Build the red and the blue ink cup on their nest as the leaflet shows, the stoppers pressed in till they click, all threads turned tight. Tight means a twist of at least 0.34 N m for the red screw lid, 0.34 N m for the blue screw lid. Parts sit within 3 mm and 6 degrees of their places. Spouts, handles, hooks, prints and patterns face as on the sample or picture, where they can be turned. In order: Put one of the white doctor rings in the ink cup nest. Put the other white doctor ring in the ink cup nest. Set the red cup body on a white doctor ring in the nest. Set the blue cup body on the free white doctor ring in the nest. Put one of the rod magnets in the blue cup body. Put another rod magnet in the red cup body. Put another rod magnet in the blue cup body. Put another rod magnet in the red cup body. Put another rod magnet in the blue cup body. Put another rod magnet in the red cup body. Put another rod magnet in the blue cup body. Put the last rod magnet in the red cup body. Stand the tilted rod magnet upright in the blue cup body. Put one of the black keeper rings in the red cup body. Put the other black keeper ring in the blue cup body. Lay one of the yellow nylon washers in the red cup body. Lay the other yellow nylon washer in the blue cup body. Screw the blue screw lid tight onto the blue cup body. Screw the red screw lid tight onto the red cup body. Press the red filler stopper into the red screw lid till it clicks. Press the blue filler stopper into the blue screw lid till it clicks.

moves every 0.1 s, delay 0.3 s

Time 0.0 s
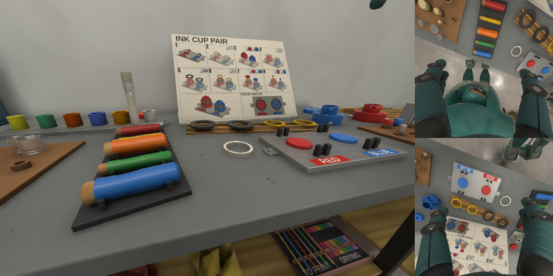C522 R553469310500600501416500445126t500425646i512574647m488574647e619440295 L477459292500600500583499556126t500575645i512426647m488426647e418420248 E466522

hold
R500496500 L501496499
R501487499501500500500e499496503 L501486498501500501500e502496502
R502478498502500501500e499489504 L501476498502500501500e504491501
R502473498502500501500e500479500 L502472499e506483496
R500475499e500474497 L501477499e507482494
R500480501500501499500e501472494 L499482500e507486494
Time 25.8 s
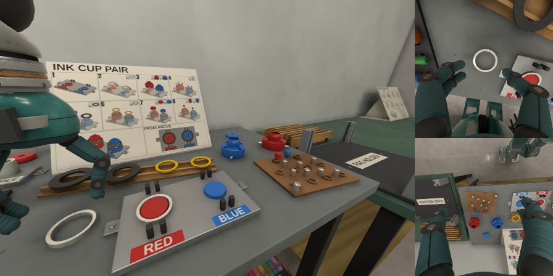C520 R568476297500600501409501460126t500425646i512574647m488574647e630445270 L449537288498600499583502556067t500543645i512459646m488459646e392474240 E477520

L500506501500497500500
L500513502500496500500
L501517502500496500500
L501518502500496500500
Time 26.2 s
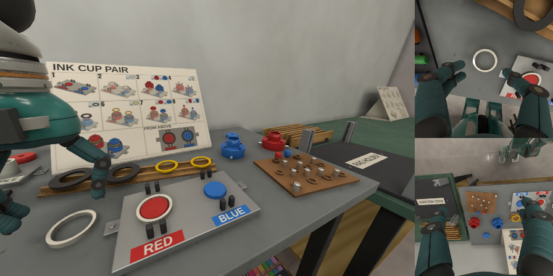C520 R568476297500600501409501460126t500425646i512574647m488574647e630445270 L449539288498600499582502558067t500543645i512459646m488459646e393475241 E477520

L500514501
L500510500
L500508500
L500507500
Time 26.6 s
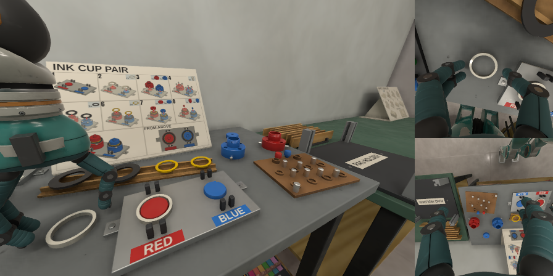C520 R568476297500600501409501460126t500425646i512574647m488574647e630445270 L449546289498600499579502562067t500543645i512459646m488459646e394479241 E477520

L500504501
hold
hold
hold
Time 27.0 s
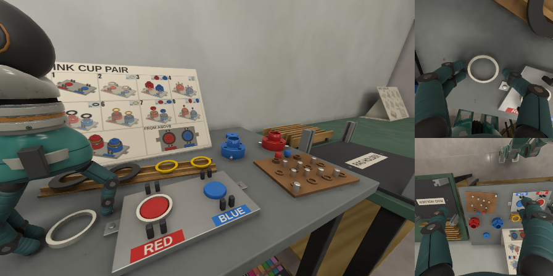C520 R568476297500600501409501460126t500425646i512574647m488574647e630445270 L450548289499600499579502562066t500542645i512459646m488459646e394480241 E477520

L499499500
L500497500t500501501
L500496500
hold
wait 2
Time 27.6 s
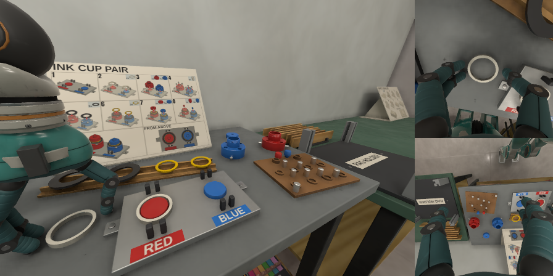C520 R568476297500600501409501460126t500425646i512574647m488574647e630445270 L450547289498600499579502562066t500542646i512459646m488459646e394480241 E477520

Lt500496499i500504500m500504500
Lt500495499i500505500m500505500
Li500505500m500505500
Lt500495500i500505500m500505500
Lt500495500i500505500m500505500
Lt500495500i500505500m500505500
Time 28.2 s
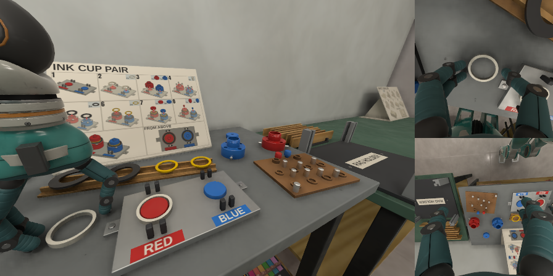C520 R568476297500600501409501460126t500425646i512574647m488574647e630445270 L450547289498600499579502562060t500539645i512462646m488462646e394479241 E477520

Lt500495500i500505500m500505500
Lt500496500i500505500m500505500
Lt500496500i500505500m500505500
Lt500501500i500505500m500505500
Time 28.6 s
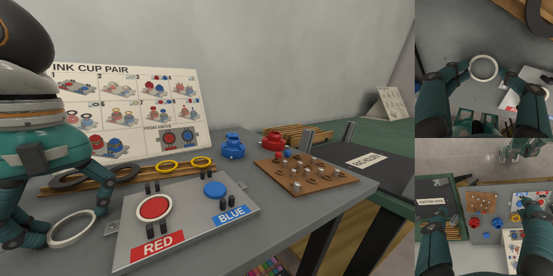C520 R568476297500600501409501460126t500425646i512574647m488574647e630445270 L450547289498600499579502562050t500534645i512467646m488467646e394479241 E477520

Li500505500m500505500
Li500505500m500505500
Li500505500m500505500
Li500505500m500505500
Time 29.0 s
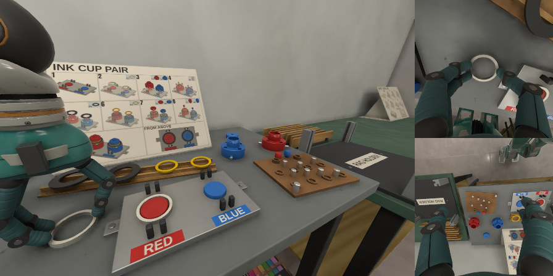C520 R568476297500600501409501460126t500425646i512574647m488574647e630445270 L450547289498600499579502562043t500532645i512472646m488472647e394479241 E477520

Lt500500501i500505500m500505500
Lt500495499i500504499m500504499
Lt500481495i500513496m500513496
Lt500468489i500521492m500521492
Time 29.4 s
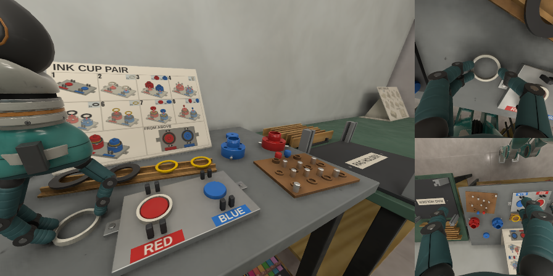C520 R568476297500600501409501460126t500425646i512574647m488574647e630445270 L450547289498600499579502562042t500535645i512476647m488476647e394479241 E477520

L500502500t500468488i500523491m500523491
Lm500523490
hold
hold
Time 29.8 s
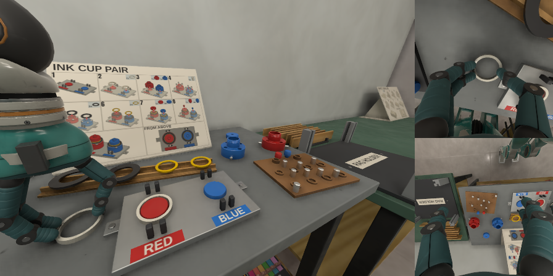C520 R568476297500600501409501460126t500425646i512574647m488574647e630445270 L450547289498600499579502562037t500531645i512478646m488478646e394479241 E477520

L500496500
L500490500
L501479500
L502471500
L508467502
L516468505
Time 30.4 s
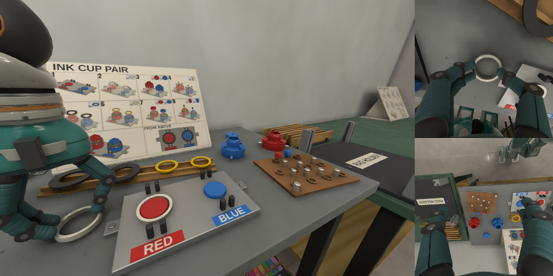C520 R568476297500600501409501460126t500425646i512574647m488574647e630445270 L450544289498600499579502562036t500531645i512478646m488478646e393477241 E477520

L526475509500499500500
L535483511e526489523
L543491513500499500500
L549497515500499500500
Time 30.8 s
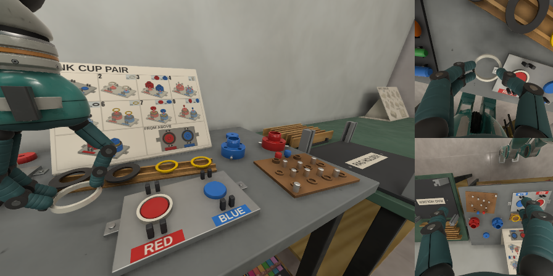C520 R568476297500600501409501460126t500425646i512574647m488574647e630445270 L455530291498600499578502562036t500531645i512478646m488478646e398470246 E477520

L552501516500498500500
L552500516
L551501515500499500500
L548503515500498500500
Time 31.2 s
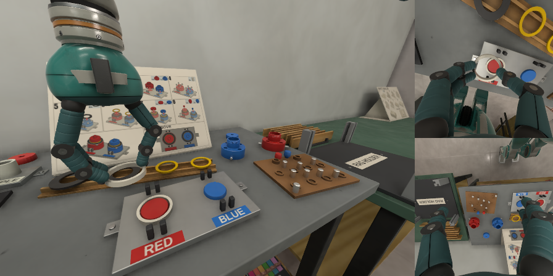C520 R568476297500600501409501460126t500425646i512574647m488574647e630445270 L474527297498600499577502564036t500531645i512478646m488478646e415469258 E477520

L540509513
L531514510
L521516506501500499500
L512517503
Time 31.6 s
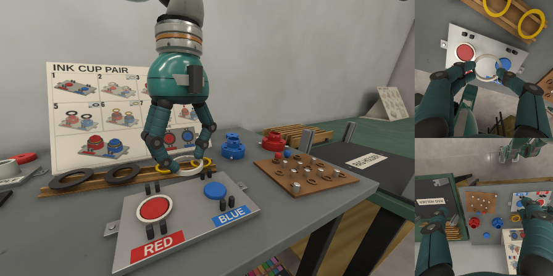C520 R568476297500600501409501460126t500425646i512574647m488574647e630445270 L496528303498600498575503566036t500531645i512478646m488478646e435470266 E477520

L505515502
L501510501
L500505500
hold
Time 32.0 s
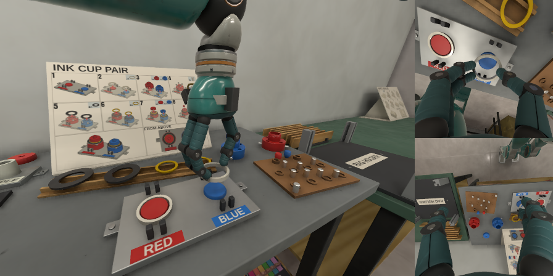C520 R568476297500600501409501460126t500425646i512574647m488574647e630445270 L504535306498600499575502566036t500531645i512478646m488478646e441474267 E477520

hold
L500511500
L500520500
L500517500
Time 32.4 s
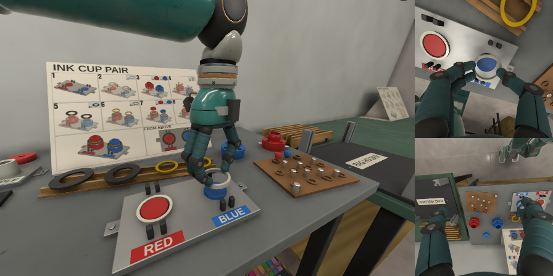C520 R568476297500600501409501460126t500425646i512574647m488574647e630445270 L504537306498600499575502566036t500531645i512478646m488478646e441474267 E477520

L500508500
L500504500
L500504500
hold
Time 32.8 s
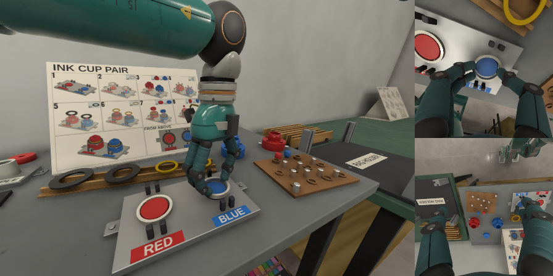C520 R568476297500600501409501460126t500425646i512574647m488574647e630445270 L504543306498600499575502566036t500531645i512478646m488478646e441478267 E477520

hold
hold
hold
R500500502
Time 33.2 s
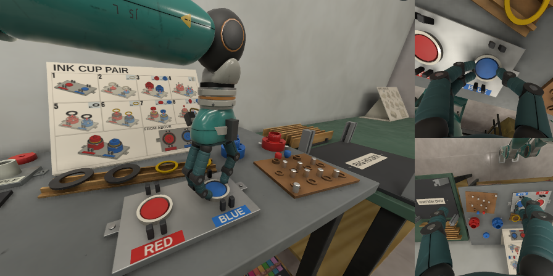C520 R568476297500600501409501460126t500425646i512574647m488574647e630445270 L504544306499600499575502566036t500531645i512478646m488477646e441478267 E477520

R501501503500500501500
R501501505499499502500
R501502506499499503500
R501502508499499503500
R502503510499498503500
R502504511499498504500e502508503
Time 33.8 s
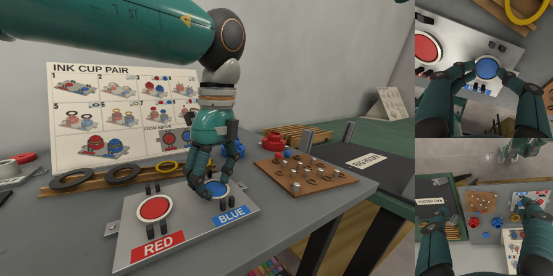C520 R568477299498600500409499459126t500425646i512574647m488574647e631446269 L504544306499600499575502566036t500531645i512478646m488477646e441478267 E477520

R502505512499498504500e502510504
R502505514499497505500e502509503
R503506516499497505500e502508502
R503508517499497505500e502510503
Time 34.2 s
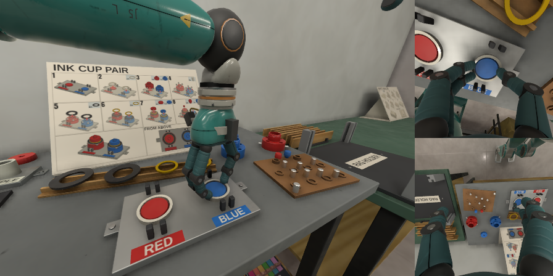C520 R568478303493600499410493457126t500425646i512574647m488574647e632449270 L504544306499600499575502566036t500531645i512478646m488477646e441478267 E477520

R502510518499496506500e501512505
R501510519500496506500e501512505
R501511520500495506500e500511506
R501513521500495506500e499513508
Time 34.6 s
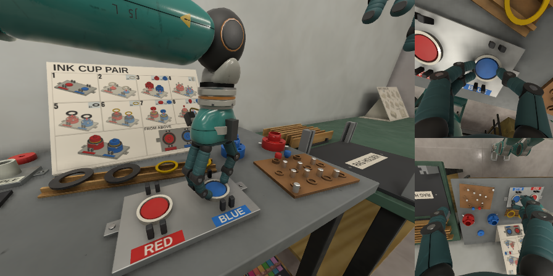C520 R569481310485599496413485452126t500425646i512574647m488574647e632453272 L504544306499600499575502566036t500531645i512478646m488477646e441478267 E477520

R500515522500494506500e498513509
R499517523500494506500e497512510
R497518523500493505500e495512513
R496519523500493505500
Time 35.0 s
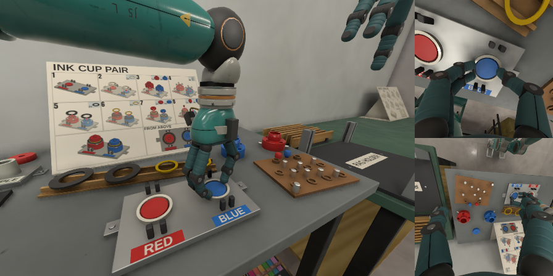C520 R569487319476597494419477446126t500425646i512574647m488574647e632458275 L504544306499600499575502566036t500531645i512478646m488477646e441478267 E477520

R495520523501493504500e493511513 Le500500500
R494521522501492503500e492509513 Le500499500
R493521522502491503500e490507515
R492521522502491502500e490506514
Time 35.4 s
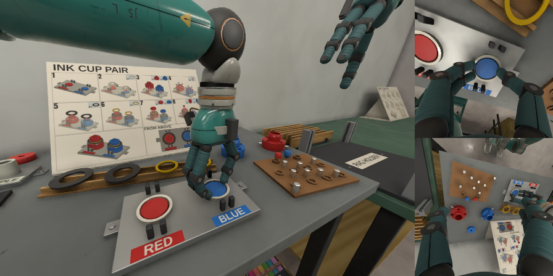C520 R567495328469595490428470438126t500425646i512574647m488574647e629463280 L504544306499600499575502566036t500531645i512478646m488477646e441478267 E477520

R492522521502491501500e489504514
R492520521503490500500e488502514
R492520520503490499500e487500514
R492520519503490499500e486500515
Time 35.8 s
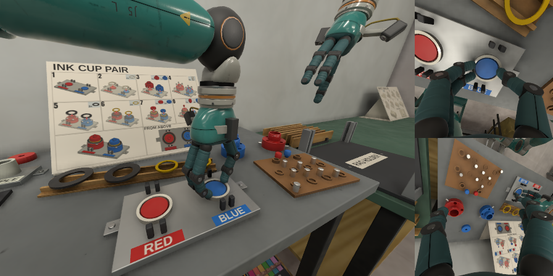C520 R563504338468594487439469427126t500425646i512574647m488574647e624466287 L504544306499600499575502566036t500531645i512478646m488477646e441478267 E477520

R493518518504490498500e486499514
R494517518504490497500e486497513
R495514518504490496500e485494513
R496513517504490496500e485495513
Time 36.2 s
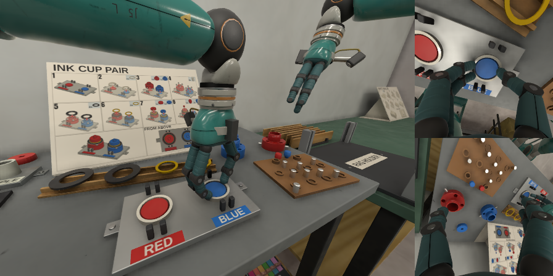C520 R559512345470594486449472418126t500425646i512574647m488574647e620467292 L504544306498600499575502566036t500531645i512478646m488477646e441478267 E477520

R497510516505490495500e486493511
R499508516505490495500e487492509
R500506515504491495500e487491508
R502505515504492495500e488491507
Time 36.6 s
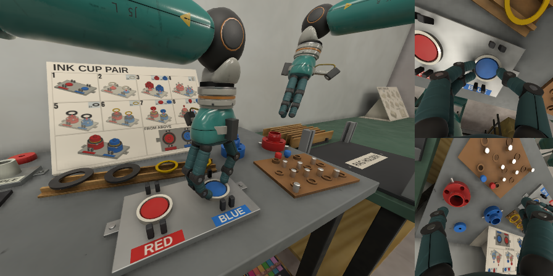C520 R557519354478597488464481409126t500425646i512574647m488574647e611464299 L504544306499600499575502566036t500531645i512478646m488477646e441478267 E477520

R503503514504492495500e489491506
R503501513504493494500e489492506
R503499512504494494500e491492504
R503499511504495495500e492492504
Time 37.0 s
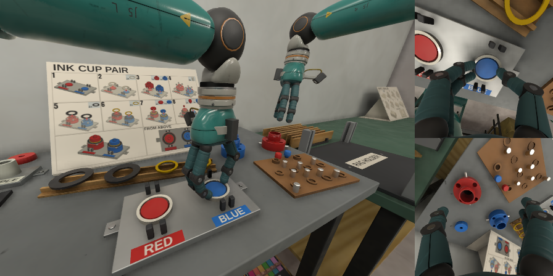C520 R557522361487599492475489404126t500425646i512574647m488574647e606460303 L504544306499600499575502566036t500531645i512478646m488477646e441478267 E477520

R504499510503495496500e493493503
R504498508502496497500e494494502
R504498507502497497500e495495502
R503499505502497497500e496496502
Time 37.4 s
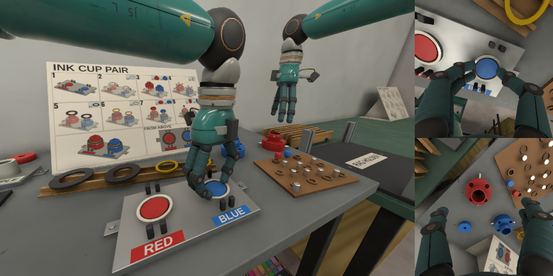C520 R558522366495600497484496401126t500425646i512574647m488574647e602457305 L504544306499600499575502566036t500531645i512478646m488477646e441478267 E477520

R501500503e498496500
Re499498500
R501499501
hold
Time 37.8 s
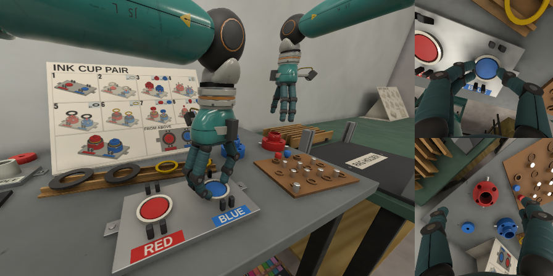C520 R560522368500600499489499401126t500425646i512574647m488574647e600455305 L504544306499600499575502566036t500531645i512478646m488477646e441478267 E477520

hold
R499502500t500501500i500499500m500499500 Lm500524490
R499508501t500509500i500491500m500491500 L500501500500499500500t500473490i500520492m500520492
R500515501t500512500i500488500m500488500 L500500500t500486496i500506497m500507497
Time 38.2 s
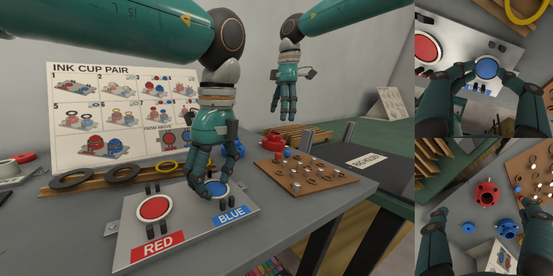C520 R560521369500600500489500401126t500425646i512574647m488574647e600455305 L504544306499600499575502566036t500531645i512478646m488477646e441478267 E477520

R500518501501500499500t500511500i500489500m500489500 L500500501500499500500t500500501i500492500m500492500
R500517500t500508499i500490499m500490499 Lt500505501i500488500m500488500
R500511500t500507500i500489500m500489500 Lt500507501i500487500m500487500
Rt500506500i500489500m500489500 L500498500t500507501i500492500m500492500
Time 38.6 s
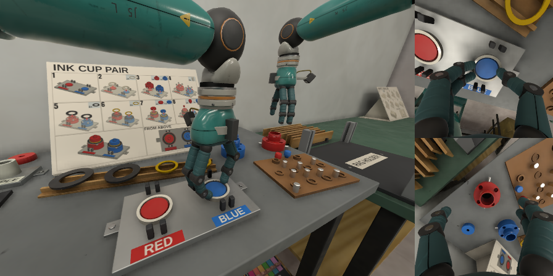C520 R560525369500600500489500401112t500435646i512564647m488564647e600457306 L504544306499600499575502566037t500530644i512477646m488477646e441478267 E477520

Rt500506500i500488500m500488500 L500493500499501500500t500506500i500497500m500497500
Rt500507500i500489500m500489500 L500486499t500502500
Rt500508500i500489500m500489500 L496475498t500499500m500501500
Rt500508500i500488500m500488500 L491467496
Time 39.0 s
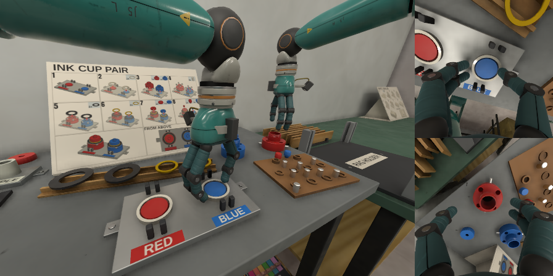C520 R560529369501600501489501401091t500443646i512551647m488551647e600458306 L504543306499600499575502567054t500536646i512465646m488465646e441477267 E477520

Rt500509500i500490500m500490500 L480471492
Rt500509500i500495500m500495500 L468481487500500500500
Rt500509500i500497500m500497500 L458489482
Rt500510500 L452495479
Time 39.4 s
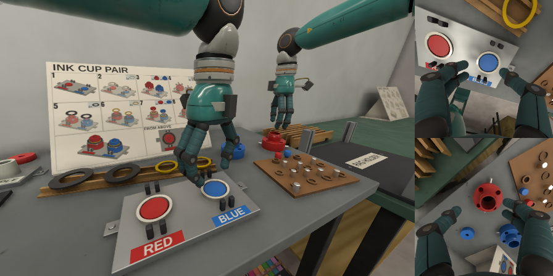C520 R560529369500600501489501401068t500452646i512538647m488538647e600458306 L501532305499600499575502566054t500536646i512465646m488465646e436470266 E477520

Rt500507499i500492499m500492499 L450498479
Rt500502500i500499500m500499500 L450497479
Rt500507499i500495499m500495499 L451497479
Rt500501500i500503500m500503500 L450498479
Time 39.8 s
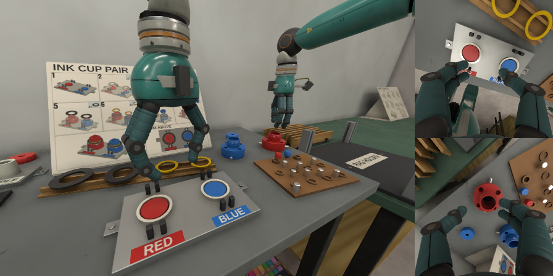C520 R560529369500600501489501401053t500463646i512534647m488534647e600458306 L482527297499600499575501566054t500536646i512465646m488465646e415469258 E477520

Ri500502500m500502500 L450498479
L450497479
L451497479
L451498479
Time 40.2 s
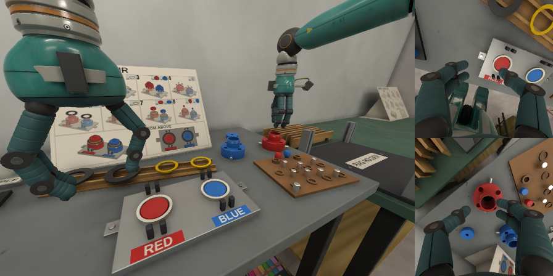C520 R560529369500600501489501401046t500468645i512531646m488531646e600458306 L460526287499600499575501566054t500536646i512465646m488465646e396468244 E477520

L451498479
L451497479
L453497480
L458498482
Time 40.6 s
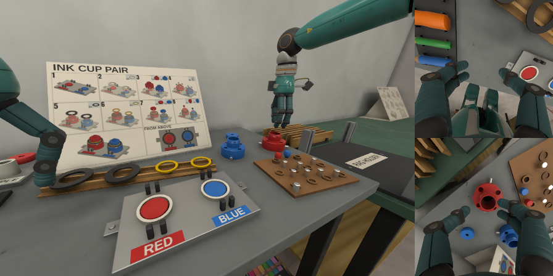C520 R560529369500600501489501401048t500466645i512532646m488532646e600458306 L438525278499600499575501566054t500536646i512465646m488465646e382466225 E477520

L469499487
L481499493
L491499497
hold
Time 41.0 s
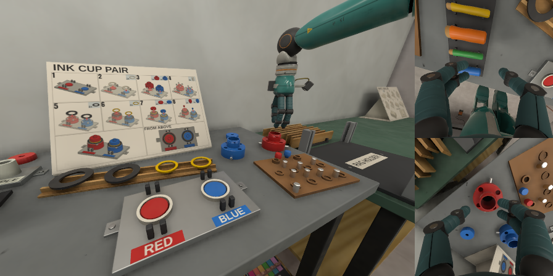C520 R560529369500600501489501401048t500466645i512532646m488532646e600458306 L419524269499600499575501566054t500536646i512465646m488465646e376463208 E477520

hold
hold
R498504497500497500500
R497509495500495500500
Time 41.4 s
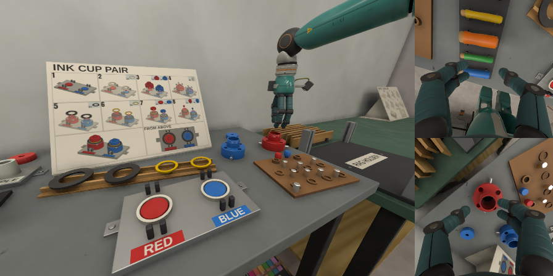C520 R560529369500600501489501401048t500466645i512532646m488532646e600458306 L415524268499600499575502566054t500536646i512465646m488465646e375462206 E477520

R497512495500495500500
R498513497500496500500
R498514499
R499516500
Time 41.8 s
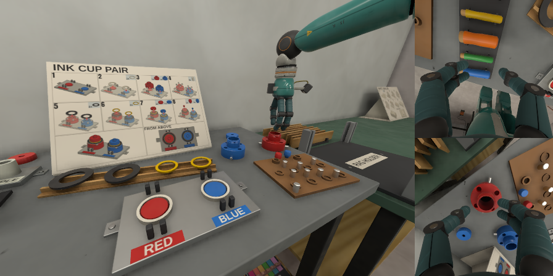C520 R559532367500600501495501400048t500466645i512532646m488532646e600459306 L415524268499600499575502566054t500536646i512465646m488465646e375462206 E477520

R500517500
R501515500
R501509500
hold
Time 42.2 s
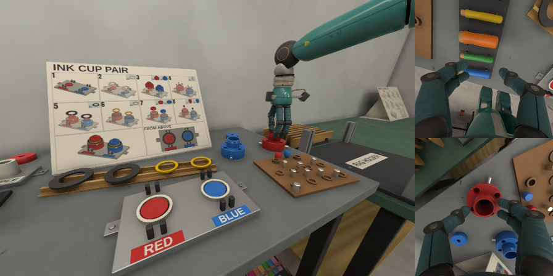C520 R558539367500600500496501400048t500466645i512532646m488532646e600462306 L415524268499600499575502566054t500536646i512465646m488465646e375462206 E477520

hold
Rt500504500i500496500m500496500
Rt500505500i500495500m500495500
hold
Rt500505500i500495500m500495500
Rt500505500i500495500m500495500
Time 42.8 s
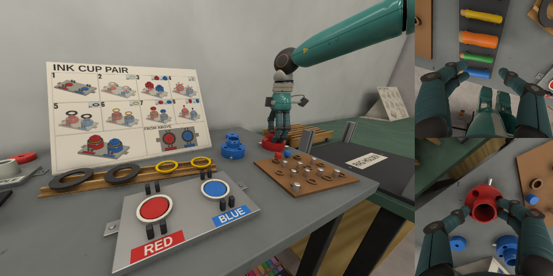C520 R558542367500600501496501400045t500468645i512531646m488531646e600463306 L415524268499600499575502566054t500536646i512465646m488465646e375462206 E477520

Rt500505500i500495500m500495500
Rt500505499i500496499m500496499
Rt500518494i500487496m500487496
Rt500529487i500478492m500478492
Rt500532485i500475491m500476491
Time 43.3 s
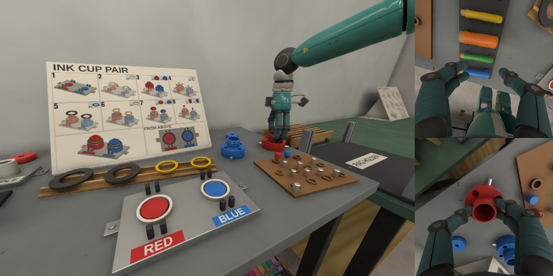C520 R558541367500600501496501400036t500473646i512526647m488525647e600463306 L415524268499600499575502566054t500536646i512465646m488465646e375462206 E477520

Rt500532485i500474491m500475491
hold
hold
R500494500
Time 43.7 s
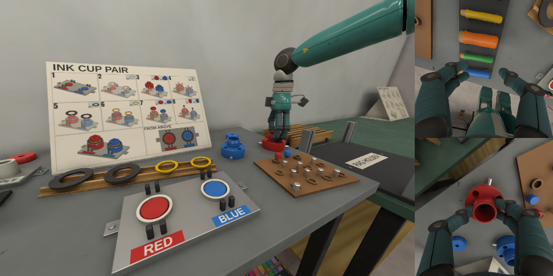C520 R558542367500600500496500400032t500475645i512525646m488524646e600463306 L415524268499600499575502566054t500536646i512465646m488465646e375462206 E477520

R499487500
R498476499
R497468497
R493465493500502500500
R486468487499505500500
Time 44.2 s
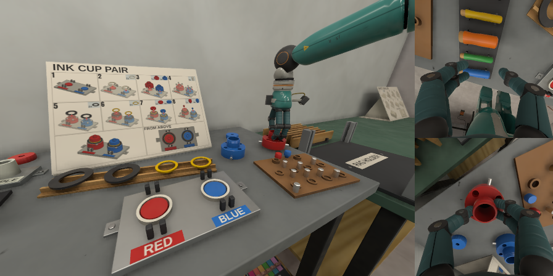C520 R558538367500600501496501400032t500475645i512525646m488524646e600461306 L415524268499600499575502566054t500536646i512465646m488465646e375462206 E477520

R476477479499507500500
R469487472500509500500
R464494467500511500500e497491500
R461497465500511501500e493492502
